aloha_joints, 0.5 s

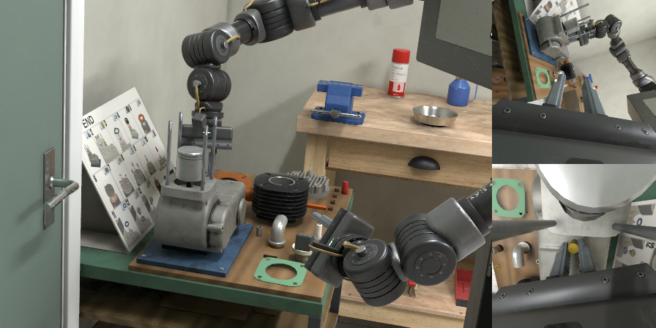R joints 65 32 -81 73 -68 -10 52, 583 -229 956, 7 23 -97, 96 -29 0, 15. L joints 55 45 -98 64 5 67 -68, 537 224 1030, 1 -100 -9, -53 -8 84, 30. Torso joints 932. Base. Camera 1111 1360 1542, -35 -89 -31, -94 34 8
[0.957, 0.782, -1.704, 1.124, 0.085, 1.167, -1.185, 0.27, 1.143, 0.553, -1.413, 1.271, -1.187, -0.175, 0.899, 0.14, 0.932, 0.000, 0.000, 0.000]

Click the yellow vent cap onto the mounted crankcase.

[0.957, 0.780, -1.704, 1.121, 0.085, 1.168, -1.185, 0.27, 1.147, 0.551, -1.413, 1.266, -1.192, -0.172, 0.899, 0.24, 0.932, 0.000, 0.000, 0.000]
